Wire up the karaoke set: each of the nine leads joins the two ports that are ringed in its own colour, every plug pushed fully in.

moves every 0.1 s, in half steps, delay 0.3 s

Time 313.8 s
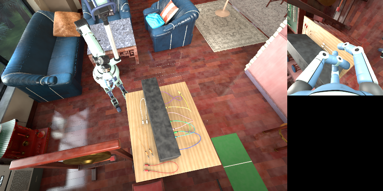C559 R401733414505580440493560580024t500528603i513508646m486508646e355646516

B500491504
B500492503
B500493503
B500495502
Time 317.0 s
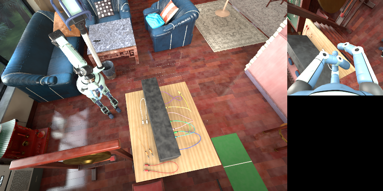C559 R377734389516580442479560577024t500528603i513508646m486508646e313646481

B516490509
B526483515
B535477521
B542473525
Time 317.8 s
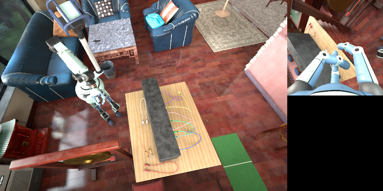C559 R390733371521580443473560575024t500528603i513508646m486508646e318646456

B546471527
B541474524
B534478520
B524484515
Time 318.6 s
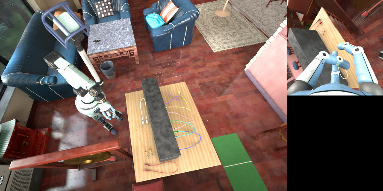C559 R415734343528580447462560571024t500528603i513508646m486508646e331646419

hold
hold
hold
hold
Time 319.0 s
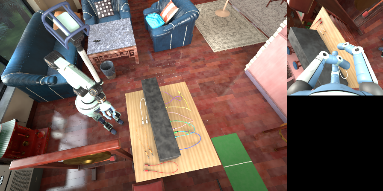C559 R414733344528580447462560571024t500528603i513508646m486508646e331646419

hold
hold
hold
R512508499501498502500
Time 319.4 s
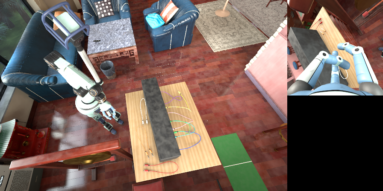C559 R414733343528580447462560571024t500528603i513508646m486508646e331646419

R526518500501496502500
R538528501502494503500
R550536499504494505500
R564544498504492505500
R576552500504490505500
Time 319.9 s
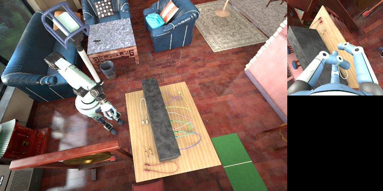C559 R418736343528581448460559570024t500528603i513508646m486508646e336647415

R578556500502490503500
R578556500502490503500
R577556499501490502500
R577556499503492500500
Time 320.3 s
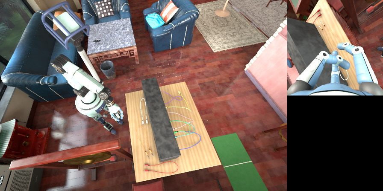C559 R433746343528583452454555569024t500528603i513508646m486508646e353650407

R571556491502494499500
R563556480
R551556468500500500500
R541556455500502500500
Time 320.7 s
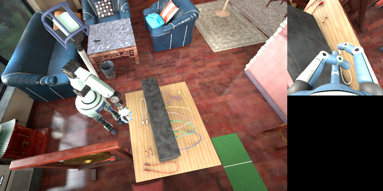C559 R450759343529585456448553567024t500528603i513508646m486508646e370657399

R534556443499506498500
R527554434499508498500
R525554430499508498500
R523556429498508497500
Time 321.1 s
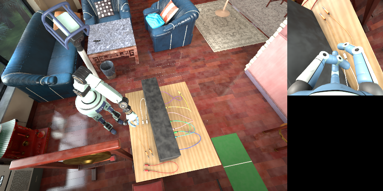C559 R461771334529585456449553568024t500528603i513508646m486508646e383667391

R525556428498508497500
R524554423496508495500
R525554420495508494500
R522550420495508494500
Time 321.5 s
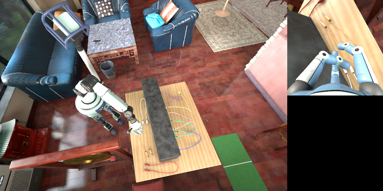C559 R467783319527584453454554570024t500528603i513508646m486508646e392680382

R519542427495506494500
R517534437494506495500
R513524452495506496500
R509518465498504497500
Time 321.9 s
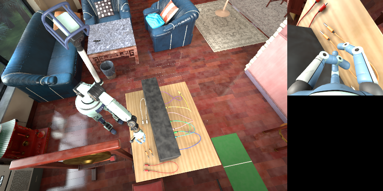C559 R472795302527582450460557572024t500528603i513508646m486508646e398695372

R505508484
hold
R500498500499500498500
hold
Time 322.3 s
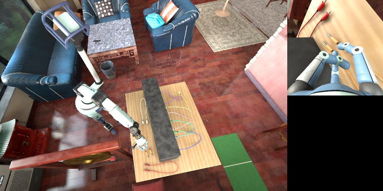C559 R474800292527580447463559572024t500528603i513508646m486508646e400702368

hold
R504506495
R507512490
R504520489
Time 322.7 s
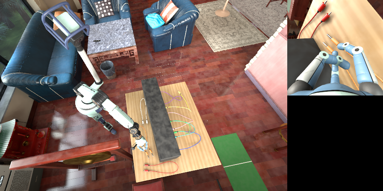C559 R475800292527580447464560571024t500528603i513508646m486508646e400702368

R504522492
R502522496
R500520500
R500512500
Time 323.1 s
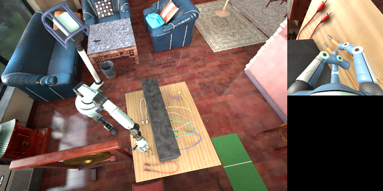C559 R476803290527580447464560571024t500528603i513508646m486508646e401706367

R500506500
R500504500
hold
hold
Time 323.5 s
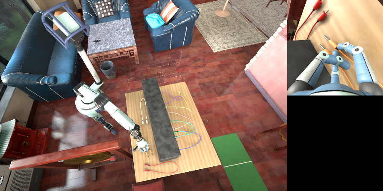C559 R476806290527580446464560571024t500528603i513508646m486508646e402708366

hold
hold
R499502498
hold
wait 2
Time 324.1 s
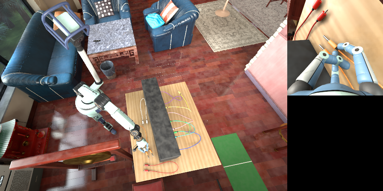C559 R476807290527580446464560571024t500528603i513508646m486508646e402709366

hold
Ri492495498m507496499
Ri491494497m509495497
Ri491494497m509494497
Ri493496497m509495496
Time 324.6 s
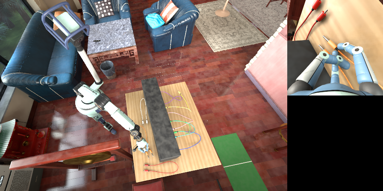C559 R476807290527580446464560571022t500528603i512507646m487507646e402709366

Ri490495495m510495495
Rt500500498i488496493m512496494
Ri485497492m514497493
Ri484499491m516499492
